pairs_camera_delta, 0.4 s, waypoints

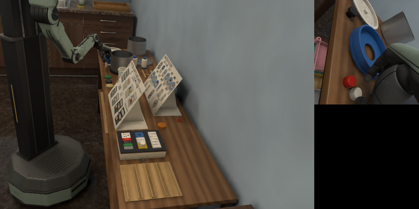R -424 -366 2339, 23 88 41, 32 -46 83, 21, tips 19 28 149, 20 84 150, 8 52 90, -13 49 80. Base. Camera 927, 12 -86 -49

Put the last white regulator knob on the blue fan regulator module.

position x=+5 y=+24 z=+9 grip=-1 thumb thumb_x=+0 thumb_y=+0 thumb_z=+0 index index_x=+0 index_y=+0 index_z=+0 middle middle_x=+0 middle_y=+0 middle_z=+0 ring ring_x=+0 ring_y=+0 ring_z=-1 | base forward=+0 left=+0 turn_left=+0.0
